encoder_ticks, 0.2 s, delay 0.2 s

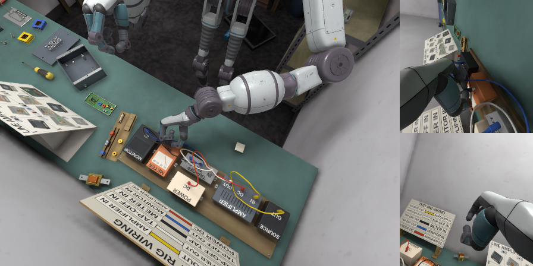R joints 44 20 -16 134 11 -77 37, 683 -98 1234, 61 30 -73, 78 -5 63, 5, tips 24 40 133, 26 77 135, 9 54 93. L joints 64 39 -68 99 38 -35 -46, 784 61 888, 78 9 -62, -2 99 11, 0, tips 25 -44 133, 27 -70 135, 9 -56 78. Torso joints 528. Base. Camera 932 239 1650, -31 -11 -94, -40 92 3
2549,2275,1864,3573,2177,1174,2466,5,24,40,133,26,77,135,9,54,93,2772,2496,1279,3171,2486,1646,1529,0,25,-44,133,27,-70,135,9,-56,78,528,0,0,2048

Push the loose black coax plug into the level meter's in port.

2549,2275,1864,3573,2177,1174,2466,5,25,40,133,26,77,135,9,54,92,2744,2492,1296,3163,2441,1689,1537,1,26,-50,131,28,-65,133,9,-56,78,528,0,0,2048
